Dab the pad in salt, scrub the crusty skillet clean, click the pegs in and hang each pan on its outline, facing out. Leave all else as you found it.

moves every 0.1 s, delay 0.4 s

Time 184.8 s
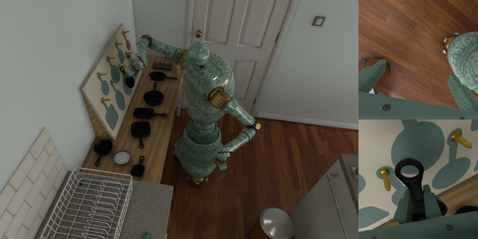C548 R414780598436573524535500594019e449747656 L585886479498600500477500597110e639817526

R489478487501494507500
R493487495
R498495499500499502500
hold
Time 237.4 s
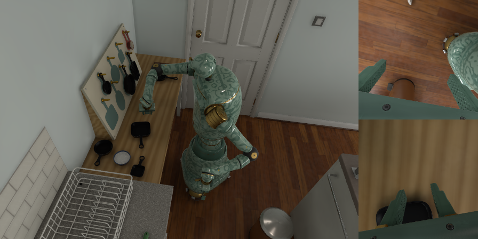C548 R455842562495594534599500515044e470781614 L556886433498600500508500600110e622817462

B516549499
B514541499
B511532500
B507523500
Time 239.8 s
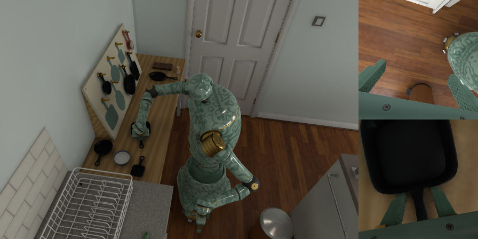C548 R449860525495594534599500515044e466794577 L548886390498600500509500600110e614817419

hold
R500505502500500501460
R500505502500500501460
R500505502501500501473
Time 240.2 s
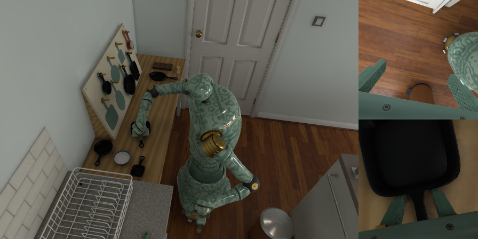C548 R449861527496594533599499515044e467795578 L548886390498600500509500600110e614817419

hold
hold
hold
R500500502
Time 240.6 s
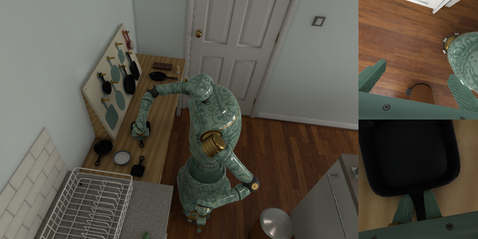C548 R449861527495594533599500515019e467795578 L548886390498600500509500600110e614817419

R500491501
R499481501500501501500e497490503
R499471501499503501500
R499468502498506500500
R495470504495510500500
R494474508492514500500
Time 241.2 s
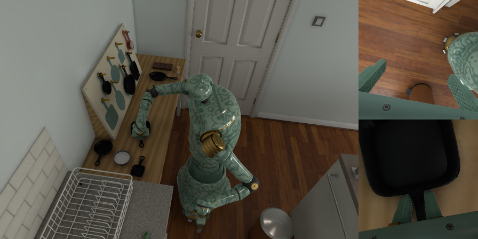C548 R449860527495594532599500515019e466793579 L548886390498600500509500600110e614817419

R494477509491516500500
R494477509491516501500
R493477509492515502500
R493477509492515502500
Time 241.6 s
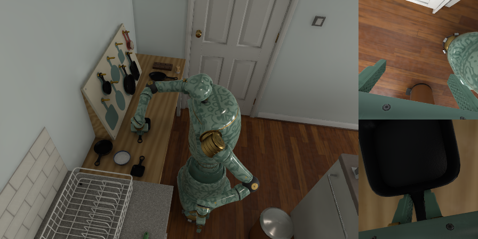C548 R447849528499597525600500503019e466787586 L548886390498600500509500600110e614817419

R493479509491516502500
R493480508491516503500
R493481509492516504500
R493481509492516504500
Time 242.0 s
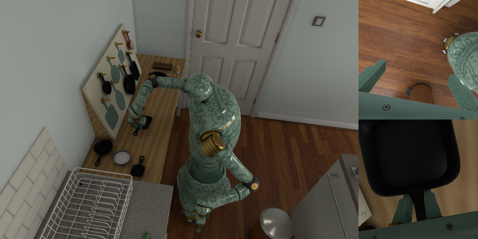C548 R444840532502600509598500479019e469783596 L548886390498600500509500600110e614817419

R493482509492515505500
R493482509492515506500
R493482509492516506500
R493483509492516506500
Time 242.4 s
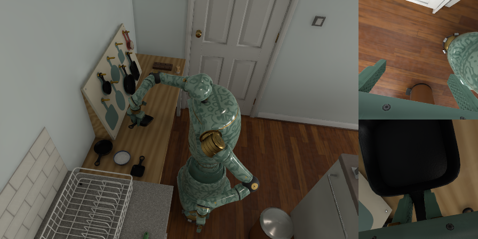C548 R441833535496600493590500456019e474782606 L548886390498600500509500600110e614817419

R492483509493515507500
R492483510494515507500
R492483510494516507500
R492484510494516508500
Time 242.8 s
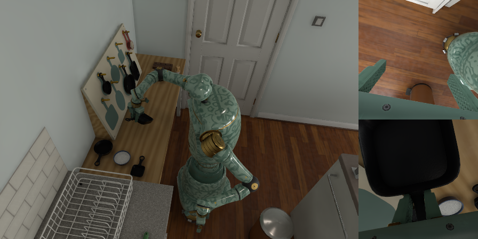C548 R437827539484597481577500436019e480781615 L548886390498600500509500600110e614817419

R491484510494515509500
R491484511495515509500
R491484511495516509500
R491484511496516509500
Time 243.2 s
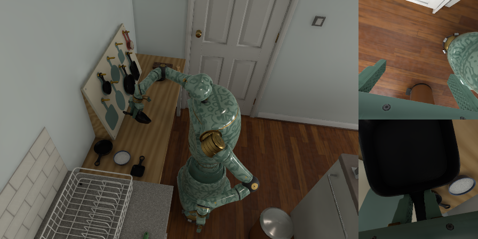C548 R433821543467591476560500420019e485780621 L548886390498600500509500600110e614817419

R491484512497516510500
R491483512497516510500
R491483512497516510500
R490483512498516510500
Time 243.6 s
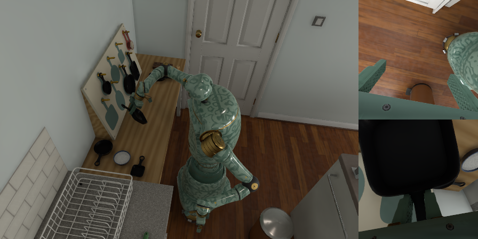C548 R428815547448583478539500408019e488780624 L548886390498600500509500600110e614817419

R489483512499516511500
R490483512500515511500
R491483512500515510500
R493485511500513508500
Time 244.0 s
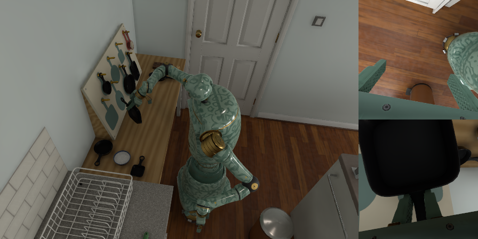C548 R424810552432573489516500401019e488779624 L548886390498600500509500600110e614817419

R495488507500509506500
R497492504500505504500
R500495502
hold
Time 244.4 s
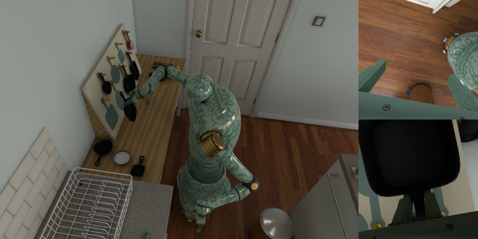C548 R419804557421561506493500400019e486780622 L548886390498600500509500600110e614817419

hold
hold
R496500491501501500500
R490503482
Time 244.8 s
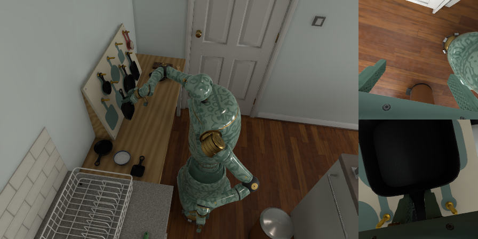C548 R417802559419557511487500401019e485780621 L548886390498600500509500600110e614817419

R484506473
R481507469
R481507473
R481506480
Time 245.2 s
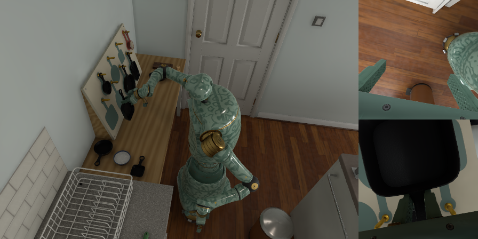C548 R415803555419557512486501401019e482781617 L548886390498600500509500600110e614817419

R481504491
R480503499
R479502503
R480502503
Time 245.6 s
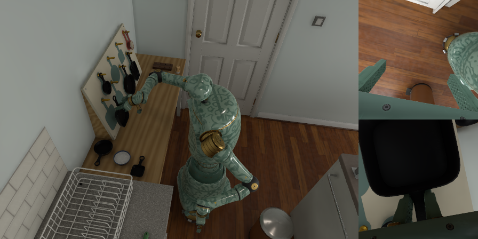C548 R406807545419557512486500401019e474784606 L548886390498600500509500600110e614817419

R485503503
R491504502
R497502501
hold
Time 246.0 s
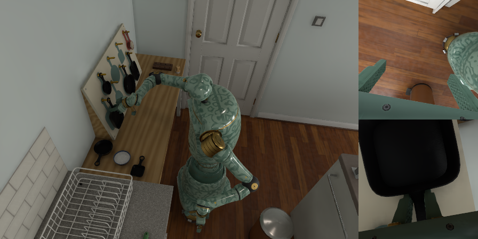C548 R397810545419557512486500401019e473785603 L548886390498600500509500600110e614817419

hold
R500499500501500500519
hold
R501501500
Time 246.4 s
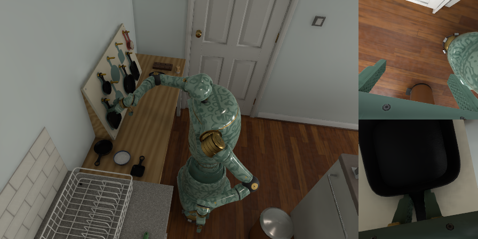C548 R394812545419558512486500401019e473786603 L548886390498600500509500600110e614817419

hold
R505498500
R513491499
R525486497
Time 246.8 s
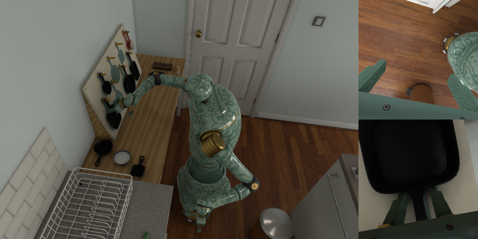C548 R394811545419557512486501401038e473786602 L548886390498600500509500600110e614817419

R538483496e503493507
R542486506500501499500
R537493526499501497500
R529500543499501496505
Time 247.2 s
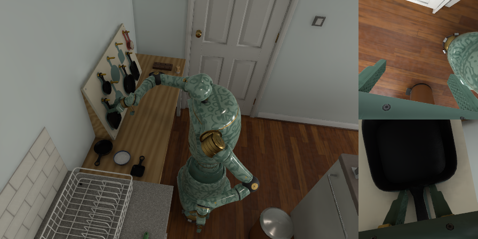C548 R399808545419557512486501401038e473785604 L548886390498600500509500600110e614817419

R524503551499500495500
R522505552500500495500
R521506553500501495500
R521508553499501495500
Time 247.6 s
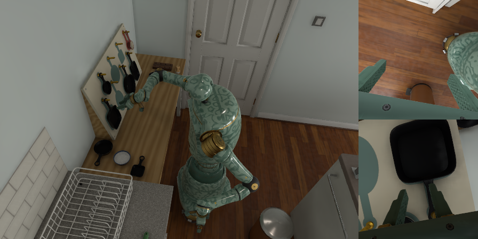C548 R415805554421560512485500401042e481783615 L548886390498600500509500600110e614817419

R521508553499501494500
R522509552499500494500
R522510551499500494500
R522510551500501494500
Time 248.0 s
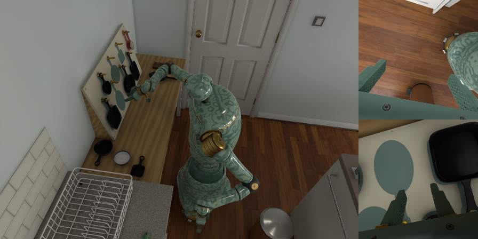C548 R424808576425565512485500401043e500778633 L548886390498600500509500600110e614817419

R523511551500501494500
R523512550499501494500
R524512550499500494500e545483503
R525513549499500494500e541486500
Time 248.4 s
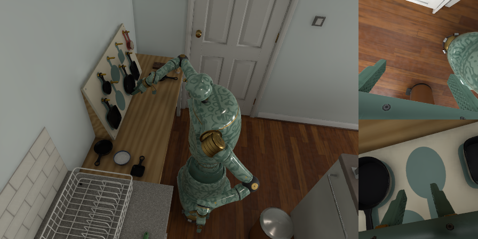C548 R433812598431571511485501401043e522770643 L548886390498600500509500600110e614817419

R525513549499501494500e536487498
R526515549499501494500e531487496
R526515548499500494500e527488495
R527515548499500494500e523490495
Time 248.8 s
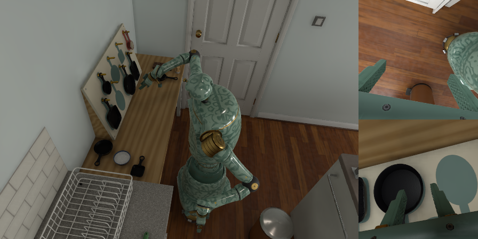C548 R443817619437577510484500401043e542762644 L548886390498600500509500600110e614817419

R528515547500500494500e519491495
R529515546500500494500e517495496
R530515545499500495500e514499497
R530516545499501495500e511503498
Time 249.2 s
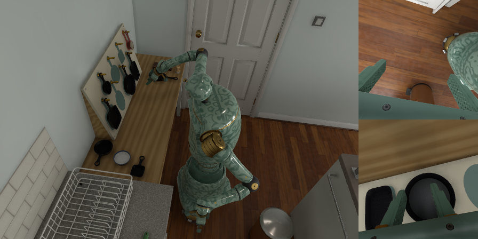C548 R454823639444582509484500401043e554757642 L548886390498600500509500600110e614817419

R532517545500500495500
R532516543500500495500
R533516543500500495500
R533516542499500495500
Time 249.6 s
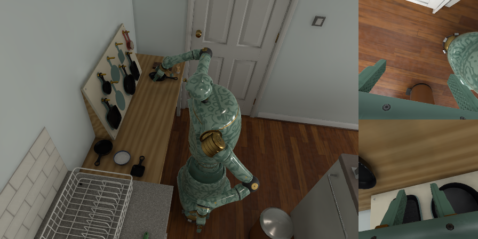C548 R466830659450586508483500401043e560756641 L548886390498600500509500600110e614817419

R534516542499500495500
R534516540500500496500
R533515538500500496500
R528512532
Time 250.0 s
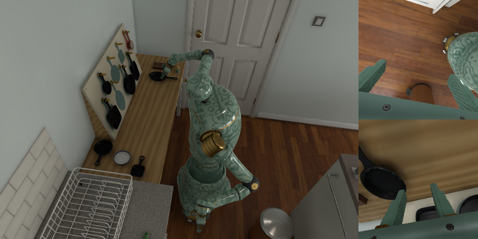C548 R480837677456589507483500401043e563760641 L548886390498600500509500600110e614817419

R520509523500501498500
R512505514
R505501506
R502500501
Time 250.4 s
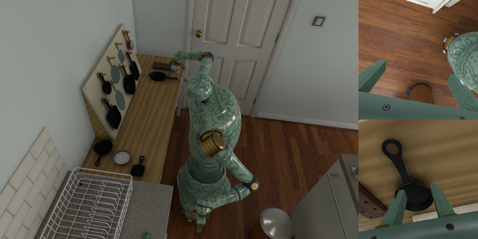C548 R493843693460591506483499401043e563766641 L548886390498600500509500600110e614817419

hold
hold
hold
hold
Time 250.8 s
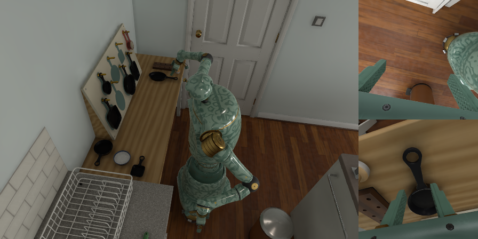C548 R497845697461592507482500402043e562768642 L548886390498600500509500600110e614817419

R500500500
hold
R499500500
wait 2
R494508500500499500500
R487516500
R482523501500499500500
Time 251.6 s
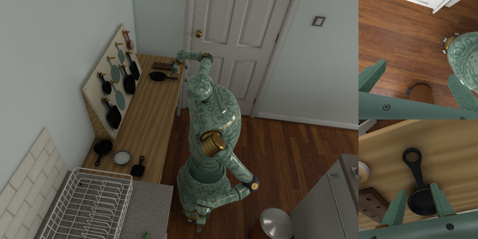C548 R496845697461592507482500402043e562768642 L548886390498600500509500600110e614817419

R483526502
R486523502
R488518501
R490512501
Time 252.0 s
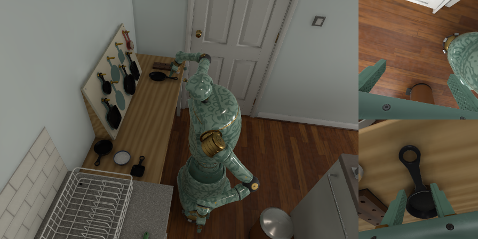C548 R492851697461592506484500401043e556771643 L548886390498600500509500600110e614817419

R491508501
R493507501
R495507501
R497505501
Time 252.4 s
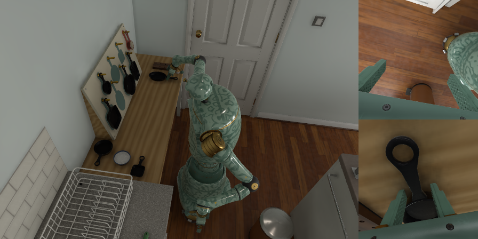C548 R486859698461592506484500401043e548775644 L548886390498600500509500600110e614817419

R498505501
hold
hold
R498505501500499500460
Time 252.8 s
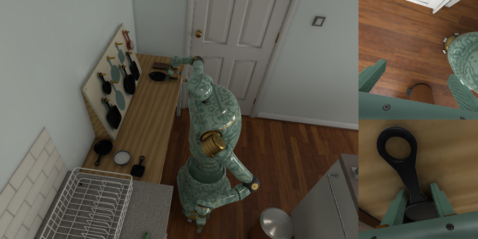C548 R485861698461592506483500401043e545777644 L548886390498600500509500600110e614817419

R498505501500499500460
R498505500500500500466
hold
hold
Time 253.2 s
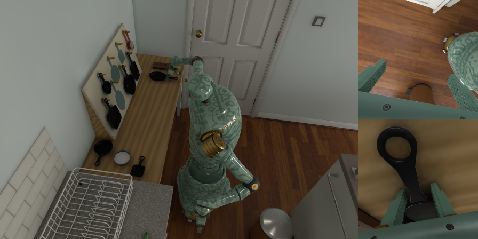C548 R485861698461592506484500401034e545777644 L548886390498600500509500600110e614817419

hold
R498503500
R498496500
R498486500
R498476498500498499500
R498471495501495500500
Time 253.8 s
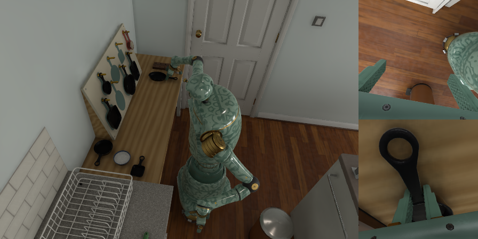C548 R485861698461592506484500401019e545776644 L548886390498600500509500600110e614817419

R496471490501491499500
R492475485500486497500
R489478481500483495500
R488479480500483495500
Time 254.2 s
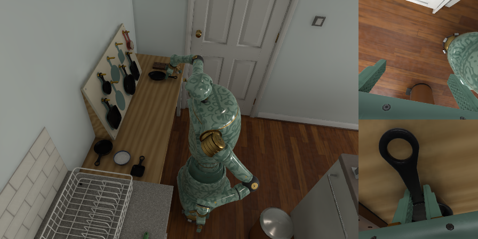C548 R484855697464593505486500401019e547773644 L548886391498600500509500600110e614817419

R489479480501483495500
R489480480501482495500e497500500
R489480480502482495500
R489480481502482496500
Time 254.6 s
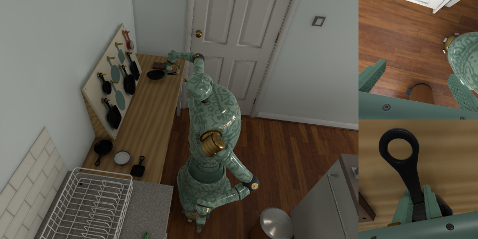C548 R481846691472596498507500400019e546770644 L548886391498600500509500600110e614817419

R490482481502482496500
R489482481502482495500
R489482481503482495500
R489483481504483496500
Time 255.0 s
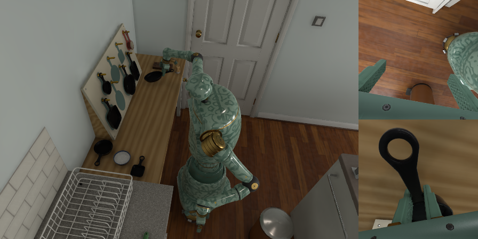C548 R476839683484599494533500406019e543769645 L548886391498600500509500600110e614817419

R490483481504483496500
R490483481504482496500
R489484481504482496500
R489485481505482496500
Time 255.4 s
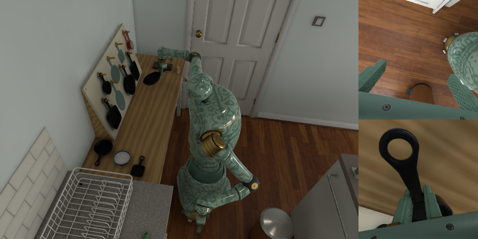C548 R472833675495600496558500418019e539768645 L548886391498600500509500600110e614817419

R489485482505483497500
R488485482505483497500
R488485482505482497500
R488486482506482498500
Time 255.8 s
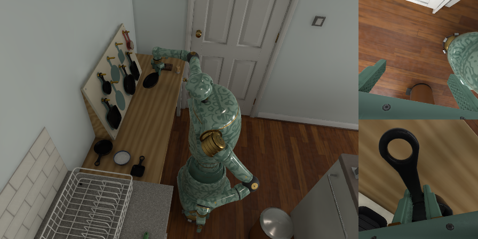C548 R468827668503600504577500436019e535768645 L548886390498600500509500600110e614817419

R488486482506482498500
R488486482506483498500
R487487483506483499500
R487487483506482500500
